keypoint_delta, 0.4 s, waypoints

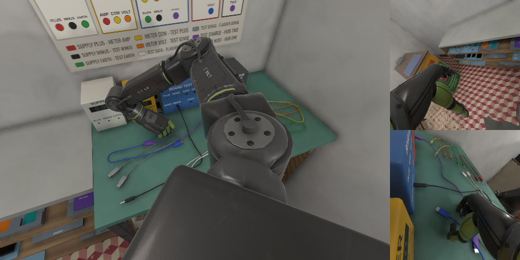R -129 566 479, 6 98 20, 96 0 -27, 18, tips 16 23 106, 17 69 107, 6 43 74, -10 40 65, -21 39 59. L -414 315 -255, 0 100 0, 92 0 -39, 96, tips 15 12 123, 21 -106 124, 4 -106 125, -13 -107 122, -28 -104 102. Base. Head -67 50. Camera 573, 0 76 65, 100 0 0

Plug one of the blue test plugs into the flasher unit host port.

R496435485505501499496501502t500501500i499501501m500500500r500500500l500500501 L501500500499500499499500499 B500500500
